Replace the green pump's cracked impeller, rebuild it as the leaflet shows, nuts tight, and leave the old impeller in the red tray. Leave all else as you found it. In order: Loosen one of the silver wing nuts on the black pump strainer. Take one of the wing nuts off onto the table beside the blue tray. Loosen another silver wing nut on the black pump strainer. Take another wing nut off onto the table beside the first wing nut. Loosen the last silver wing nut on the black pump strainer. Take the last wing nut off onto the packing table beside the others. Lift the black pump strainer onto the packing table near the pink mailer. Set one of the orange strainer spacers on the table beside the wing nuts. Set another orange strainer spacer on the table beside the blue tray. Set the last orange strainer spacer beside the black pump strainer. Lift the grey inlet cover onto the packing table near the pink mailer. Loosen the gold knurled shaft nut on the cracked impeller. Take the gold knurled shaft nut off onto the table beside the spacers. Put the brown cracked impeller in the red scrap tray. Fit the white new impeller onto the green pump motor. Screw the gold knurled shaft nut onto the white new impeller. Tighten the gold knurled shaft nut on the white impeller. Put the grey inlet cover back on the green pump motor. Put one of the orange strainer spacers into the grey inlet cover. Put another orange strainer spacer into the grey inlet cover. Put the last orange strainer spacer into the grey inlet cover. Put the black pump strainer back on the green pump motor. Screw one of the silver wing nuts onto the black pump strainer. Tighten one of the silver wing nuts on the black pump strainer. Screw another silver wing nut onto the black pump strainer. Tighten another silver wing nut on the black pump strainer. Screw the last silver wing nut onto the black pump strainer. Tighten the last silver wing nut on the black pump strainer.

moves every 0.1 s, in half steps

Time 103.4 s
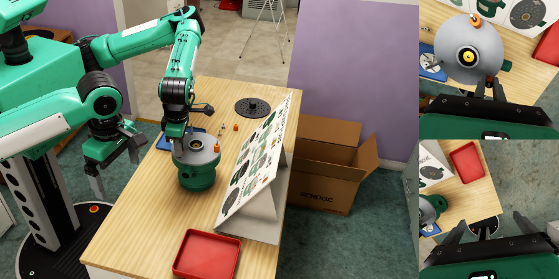C538 R450640391500600500455500411110e367606356 L479673456500600500488500401017e481610548

L498452502
L498452502
L498452502e492480500
L502452510e490476506
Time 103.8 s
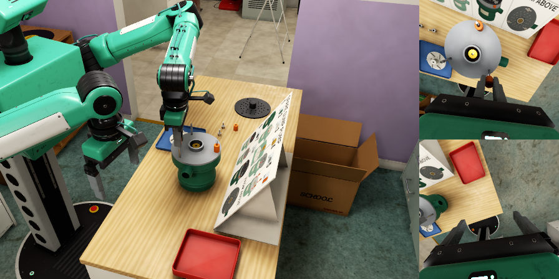C538 R450640391500600500455500411110e367606356 L479664456500600500488500401017e479606549

L504454524
L510470550
L518490576
L527506604
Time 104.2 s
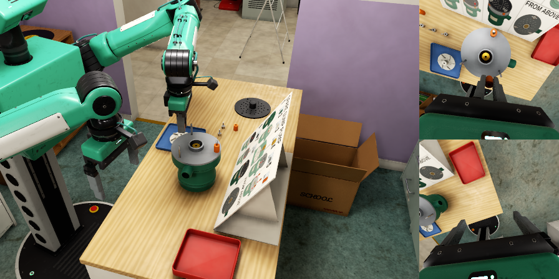C538 R450640391500600500455500410110e367606356 L482659467500600500488500401017e479604558

L531510622e495522612
L531512632e487524618
L531514634e481532620
L531524630e477540612
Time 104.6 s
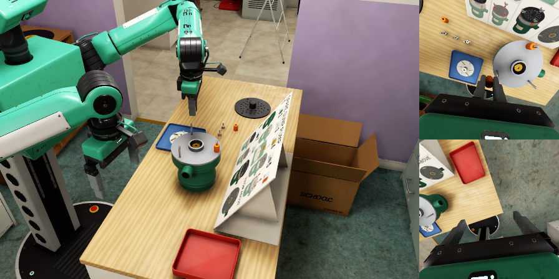C538 R450640391500600500455500411110e367606356 L489662494500600499488499401017e476609583

L531538626e471544608
L529556618e469550598
L527572608e468556588
L525586600e468558578
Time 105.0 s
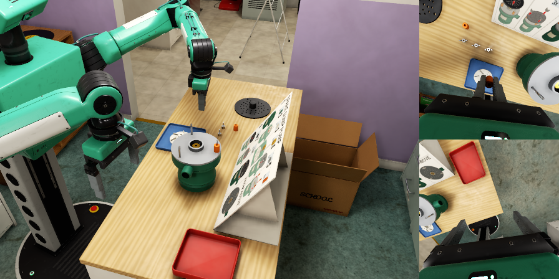C538 R450640391500600500455500411110e367606356 L496676518500600500488500401017e470620605

L522594592e468558568
L520598590e466552560
L518600588
L518596580500500500500
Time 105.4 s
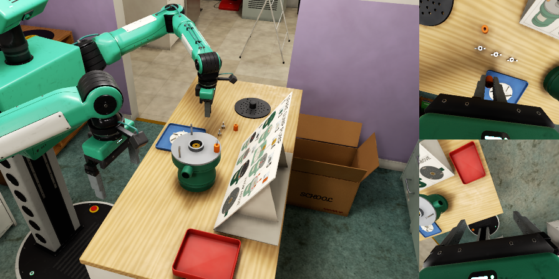C538 R450640391500600500455500411110e367606356 L500697536500600500488500401017e462631619

L516592572
L510580550
L504564528
L500544510
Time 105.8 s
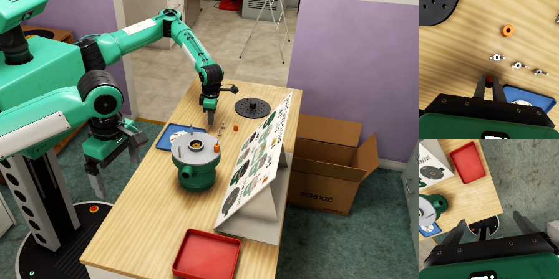C538 R450640392500600500455500411110e367606356 L503713546500600500488500401017e458638625

L498526502
L498510500
hold
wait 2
L498498500500500500500
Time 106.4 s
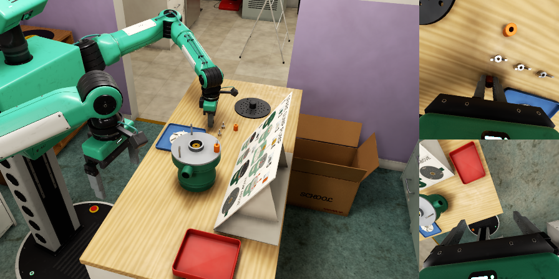C538 R450640391500600500455500411110e367606356 L503715546500600500488500401017e458639625

hold
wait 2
L498498500500500500519
hold
hold
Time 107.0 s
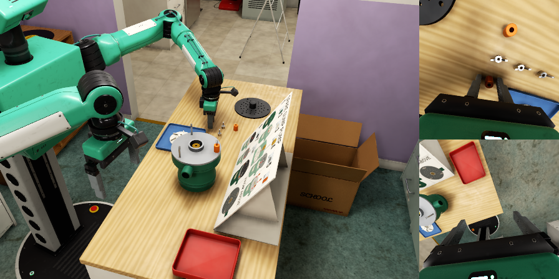C538 R450640391500600500455500411110e367606356 L503715546500600500488500401036e458639625

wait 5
L496498498
L496498496
hold
hold
hold
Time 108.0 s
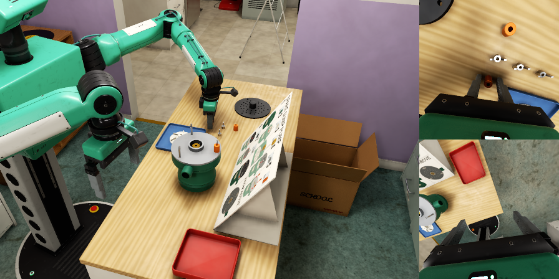C538 R450640391500600500455500411110e367606356 L503715545500600500488500401036e458639624

L496476500
L496454496
L498426480
L502408462500502500500
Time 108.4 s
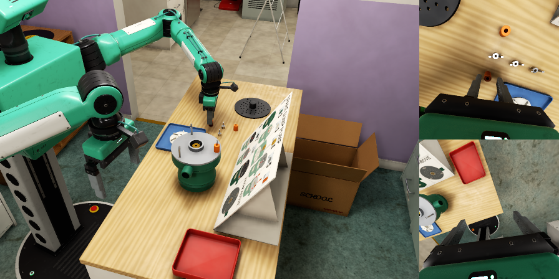C538 R450640392500600500455500411110e367606356 L503707544500600499488499401036e458638625

L504400436500506500500e538458454
L504402416502510500500
L503406404502514500500
L503408402500516500500
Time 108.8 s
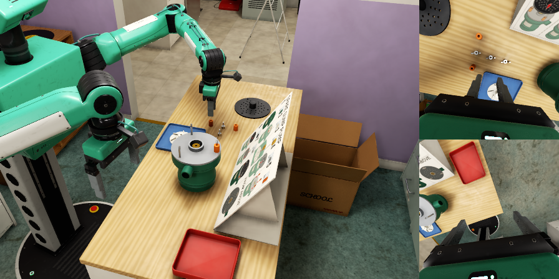C538 R450640391500600500455500411110e367606356 L504687528500600500482500402036e466628613

L503412400500516500500
L503416398500516500500e542446408
L503428390500516500500e539448398
L505438382500518500500e537456390
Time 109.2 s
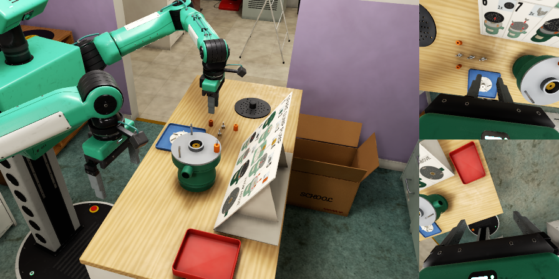C538 R450640392500600500455500410110e367606356 L505669507500600500470500404036e475618594

L505458374500516500500e535468380
L505474374498516498500e529476378
L505484376498514498500
L505486382498512500500
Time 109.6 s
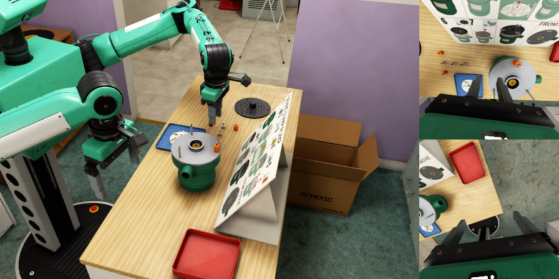C538 R450640391500600500455500411110e367606356 L506663481500600500459500409036e481612570

L503492402500508500500
L502500428500506498500
L502510458
L500518482e502506480
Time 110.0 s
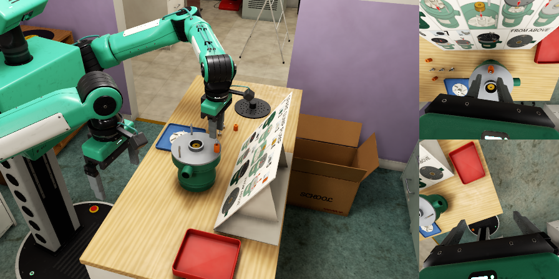C538 R450640391500600500455500410110e367606356 L507663464500600501455501411036e482612553

L500516498
hold
hold
hold
hold
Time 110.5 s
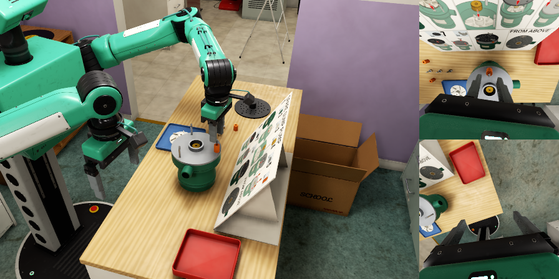C538 R450640391500600500455500411110e367606356 L507665463500600500455500411036e482612553

hold
hold
L500498504
hold
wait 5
